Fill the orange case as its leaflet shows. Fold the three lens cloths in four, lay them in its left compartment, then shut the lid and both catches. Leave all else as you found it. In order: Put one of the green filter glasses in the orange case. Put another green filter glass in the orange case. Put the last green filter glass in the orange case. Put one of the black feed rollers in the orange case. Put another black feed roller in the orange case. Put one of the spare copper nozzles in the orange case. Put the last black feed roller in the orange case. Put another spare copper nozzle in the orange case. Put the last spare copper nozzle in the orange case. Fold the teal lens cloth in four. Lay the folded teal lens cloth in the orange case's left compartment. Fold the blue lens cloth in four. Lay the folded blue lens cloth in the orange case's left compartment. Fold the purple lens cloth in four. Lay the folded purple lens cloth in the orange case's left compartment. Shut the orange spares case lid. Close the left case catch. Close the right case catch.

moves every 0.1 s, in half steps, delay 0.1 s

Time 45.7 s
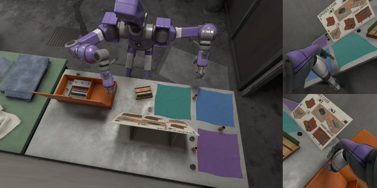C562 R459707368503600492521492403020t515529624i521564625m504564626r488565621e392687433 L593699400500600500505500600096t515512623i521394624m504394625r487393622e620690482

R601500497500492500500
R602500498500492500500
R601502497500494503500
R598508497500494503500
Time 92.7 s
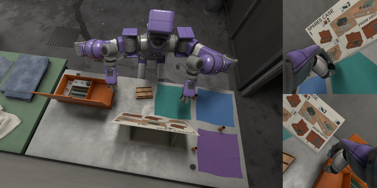C562 R463695367500600500495500400032t515523624i524570625m507571625r490541566e408680429 L565700349500600500511500599022t515471624i524435625m506434625r490457556e634680397

Lt502482494i498509497r500499500 B498486472
B496480460
B494475450
Lt501485495i498508497m500508497 B493471442
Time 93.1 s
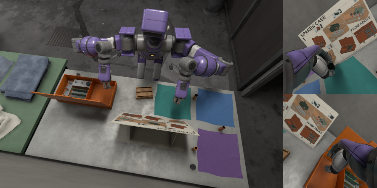C562 R450695373500600500488500401032t515523624i524570625m507571625r490541566e400680439 L551700347500600500518500598022t515471624i524435625m506434625r490457556e623680390

Lt501488497i499506498m500507498 B493468435
B492465430
Lt501487497 B492464427
B492464428
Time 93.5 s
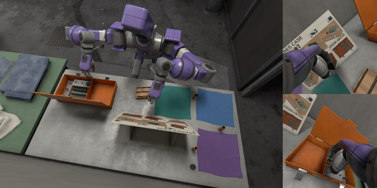C562 R419695393500600500469500405032t515523624i524570625m507571625r490541566e382680468 L513700349500600500536500593023t515472624i524435625m506434625r490457556e592680378

B491465428
B492466431
B493469436
L503500500 B494472442
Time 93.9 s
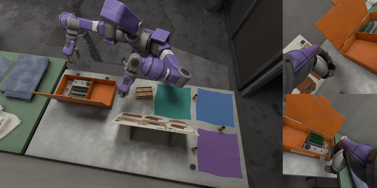C562 R390695423500600500450500413032t515523624i524570625m507571625r490541566e369680503 L473700360500600500555500584023t515472624i524435625m506434625r490457556e556680371

B495476451
B496481461
B497486473
B498493485
